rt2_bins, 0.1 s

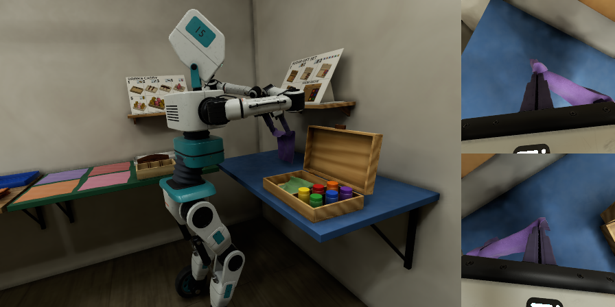R 555 -100 1013, 43 -7 -90, -65 -71 -26, 2. L 580 64 1013, 43 -6 -90, 35 -91 23, 2. Base. Camera -398 -1081 1234, 49 84 -23, 85 -51 -8

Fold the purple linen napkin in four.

0 122 128 122 128 132 129 255 122 128 121 130 131 129 255 128 128 128
